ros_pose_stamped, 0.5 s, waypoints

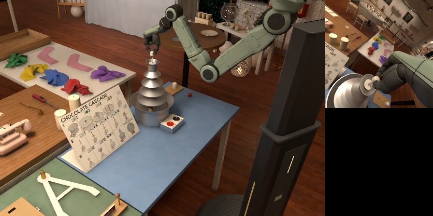R 608 318 447, 1 -2 -100, 90 43 0, 6, tips 20 39 149, 22 73 150, 8 54 76, -13 52 67. Base. Camera -770 996 1113, 73 -40 -56, -46 -89 3
pose: {position: {x: 0.6084, y: 0.3181, z: 0.4467}, orientation: {x: 0.532, y: 0.847, z: -0.005, w: 0.007}}
gripper: {position: 0.0058}
thumb: {thumb_x: 0.0203, thumb_y: 0.0385, thumb_z: 0.1487}
index: {index_x: 0.0216, index_y: 0.0727, index_z: 0.1500}
middle: {middle_x: 0.0084, middle_y: 0.0542, middle_z: 0.0759}
ring: {ring_x: -0.0133, ring_y: 0.0518, ring_z: 0.0673}
base: {forward: 0.0000, left: 0.0000, turn_left: 0.000}

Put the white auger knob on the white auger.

pose: {position: {x: 0.6084, y: 0.3193, z: 0.4385}, orientation: {x: 0.531, y: 0.847, z: -0.002, w: 0.006}}
gripper: {position: 0.0000}
thumb: {thumb_x: 0.0222, thumb_y: 0.0516, thumb_z: 0.1452}
index: {index_x: 0.0235, index_y: 0.0596, index_z: 0.1459}
middle: {middle_x: 0.0084, middle_y: 0.0543, middle_z: 0.0760}
ring: {ring_x: -0.0133, ring_y: 0.0519, ring_z: 0.0673}
